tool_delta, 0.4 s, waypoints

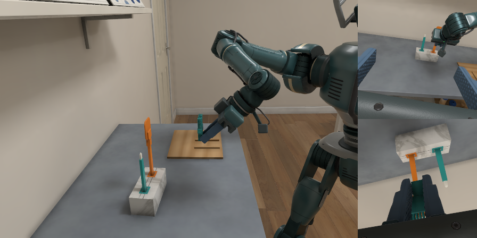R 59 323 676, -69 71 13, -17 1 -98, 16. L 438 171 481, -98 14 17, 18 6 98, 110. Base. Camera 534, -2 37 93, 100 5 0

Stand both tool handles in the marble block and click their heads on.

R409546589500500500484 L500500500 B500500500
